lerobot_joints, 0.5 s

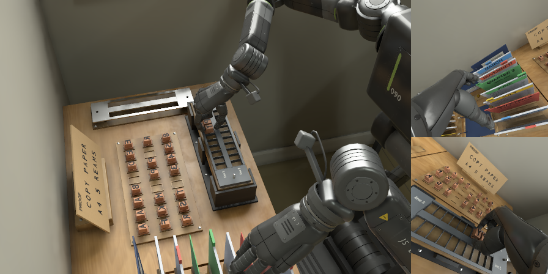R joints 69 67 -81 124 -140 71 -107, 444 -277 90, 0 0 -100, 99 -15 0, 13, tips 15 27 124, 15 66 125, 7 45 63, -10 42 56, -22 42 51. L joints 78 37 -40 97 52 -105 37, 551 229 324, -1 0 -100, -100 0 1, 96, tips 15 12 123, 21 -106 124, 4 -106 125, -13 -107 122, -28 -104 102. Torso joints 282. Base. Camera 777 508 1015, -25 -61 -75, -93 37 1
{"right_j1.pos": 69.4, "right_j2.pos": 67.4, "right_j3.pos": -81.2, "right_j4.pos": 124.3, "right_j5.pos": -139.7, "right_j6.pos": 71.0, "right_j7.pos": -106.7, "right_grip.pos": 14, "right_thumb_x.pos": 15.1, "right_thumb_y.pos": 26.9, "right_thumb_z.pos": 123.8, "right_index_x.pos": 15.3, "right_index_y.pos": 66.0, "right_index_z.pos": 124.9, "right_middle_x.pos": 6.9, "right_middle_y.pos": 44.6, "right_middle_z.pos": 63.3, "right_ring_x.pos": -10.4, "right_ring_y.pos": 42.0, "right_ring_z.pos": 56.2, "right_little_x.pos": -22.0, "right_little_y.pos": 42.2, "right_little_z.pos": 50.9, "left_j1.pos": 78.3, "left_j2.pos": 37.1, "left_j3.pos": -40.0, "left_j4.pos": 97.1, "left_j5.pos": 52.1, "left_j6.pos": -104.6, "left_j7.pos": 37.2, "left_grip.pos": 100, "left_thumb_x.pos": 15.1, "left_thumb_y.pos": 12.0, "left_thumb_z.pos": 123.1, "left_index_x.pos": 21.1, "left_index_y.pos": -105.7, "left_index_z.pos": 124.2, "left_middle_x.pos": 4.0, "left_middle_y.pos": -106.2, "left_middle_z.pos": 125.3, "left_ring_x.pos": -12.5, "left_ring_y.pos": -106.9, "left_ring_z.pos": 121.5, "left_little_x.pos": -28.1, "left_little_y.pos": -104.4, "left_little_z.pos": 102.2, "t1.pos": 282.0, "forward.pos": 0.0, "left.pos": 0.0, "turn_left.pos": 0.0}

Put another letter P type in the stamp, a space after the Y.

{"right_j1.pos": 76.3, "right_j2.pos": 63.8, "right_j3.pos": -80.2, "right_j4.pos": 118.0, "right_j5.pos": -132.5, "right_j6.pos": 72.7, "right_j7.pos": -112.1, "right_grip.pos": 14, "right_thumb_x.pos": 15.3, "right_thumb_y.pos": 26.4, "right_thumb_z.pos": 123.9, "right_index_x.pos": 15.4, "right_index_y.pos": 67.2, "right_index_z.pos": 124.9, "right_middle_x.pos": 5.9, "right_middle_y.pos": 43.6, "right_middle_z.pos": 72.2, "right_ring_x.pos": -10.3, "right_ring_y.pos": 40.7, "right_ring_z.pos": 62.5, "right_little_x.pos": -21.0, "right_little_y.pos": 39.0, "right_little_z.pos": 57.5, "left_j1.pos": 78.4, "left_j2.pos": 37.1, "left_j3.pos": -40.0, "left_j4.pos": 97.0, "left_j5.pos": 52.1, "left_j6.pos": -104.6, "left_j7.pos": 37.1, "left_grip.pos": 100, "left_thumb_x.pos": 15.1, "left_thumb_y.pos": 12.0, "left_thumb_z.pos": 123.1, "left_index_x.pos": 21.1, "left_index_y.pos": -105.7, "left_index_z.pos": 124.2, "left_middle_x.pos": 4.0, "left_middle_y.pos": -106.2, "left_middle_z.pos": 125.3, "left_ring_x.pos": -12.5, "left_ring_y.pos": -106.9, "left_ring_z.pos": 121.5, "left_little_x.pos": -28.1, "left_little_y.pos": -104.4, "left_little_z.pos": 102.2, "t1.pos": 281.1, "forward.pos": 0.0, "left.pos": 0.0, "turn_left.pos": 0.0}
